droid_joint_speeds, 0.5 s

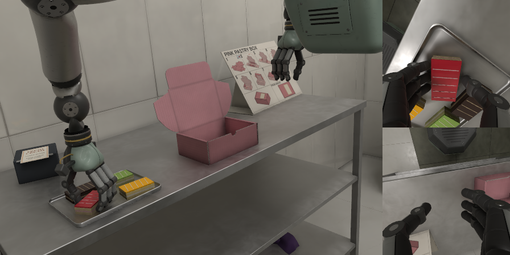R joints 108 65 -113 127 -71 6 63, 416 -265 998, 1 18 -98, 4 98 18, 53, tips 0 -36 145, 23 35 147, 0 35 146, -23 34 147. L joints 89 65 -122 90 -57 -1 -32, 465 465 821, -1 0 -100, 84 55 -1, 53, tips 0 36 145, 23 -35 146, 0 -35 146, -23 -35 146. Torso joints 793. Base. Camera -317 743 1214, 76 -59 -29, -63 -77 -10

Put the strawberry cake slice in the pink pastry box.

[0.00, 0.00, 0.00, 0.00, 0.00, 0.00, 0.00, 0.57, 0.000, 0.000, 0.000, 0.000, 0.000, 0.000, 0.000, 0.000, 0.000, 0.000, 0.000, 0.000, 0.00, 0.00, 0.00, 0.00, 0.00, 0.00, 0.00, 0.69, 0.000, -0.015, 0.000, 0.000, 0.017, 0.000, 0.000, 0.016, 0.000, 0.000, 0.013, 0.000, 0.000, 0.000, 0.000, 0.000]
